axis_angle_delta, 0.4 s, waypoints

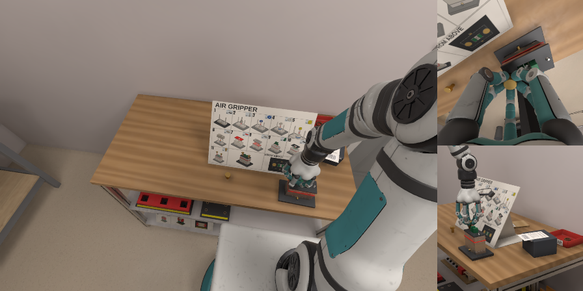R 411 -35 134, 0 0 -100, -99 -10 0, 20, tips 0 -17 146, 17 -6 146, 11 15 146, -10 15 146, -17 -5 145. Base. Camera 13 198 867, 56 9 -82, 16 -99 0

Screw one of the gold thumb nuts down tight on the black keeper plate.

position: -0.1 0.0 0.1; rotation: -0.02 0.00 1.00 3.4; gripper: 2.1; thumb: 0.0 -0.1 0.0; index: 0.1 0.0 0.0; middle: 0.0 0.1 0.0; ring: 0.0 0.1 0.0; little: -0.1 0.0 0.0
base: -0.1 0.0 0.0
